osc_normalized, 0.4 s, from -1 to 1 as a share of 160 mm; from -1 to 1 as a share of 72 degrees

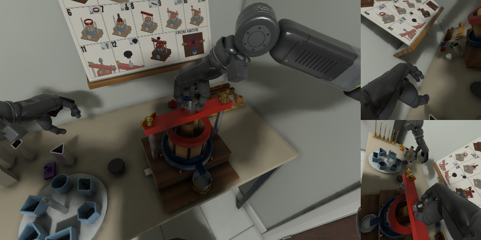R 429 -119 266, 0 -1 -100, 48 88 -1, 13, tips 13 27 124, 15 64 125, 7 45 63, -10 43 56, -22 42 51. L 520 231 181, 21 -15 -97, -79 55 -26, 44, tips 15 -17 125, 23 -77 126, 6 -76 125, -10 -41 66, -21 -39 60. Base. Head -13 43. Camera 112 -18 577, 65 -16 -74, -22 -98 2

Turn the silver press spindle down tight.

[-0.001, -0.002, 0.000, 0.000, 0.001, -0.006, 0.63, -0.063, -0.120, 0.026, -0.007, 0.095, 0.022, 0.000, 0.000, 0.000, 0.000, 0.000, 0.000, 0.000, 0.000, 0.000, 0.000, 0.002, -0.001, 0.000, 0.000, 0.000, 0.08, 0.000, 0.000, 0.000, 0.000, 0.000, 0.000, 0.000, 0.000, 0.000, 0.000, 0.000, 0.000, 0.000, 0.000, 0.000, 0.000, 0.000, 0.000, 0.000, 0.000]
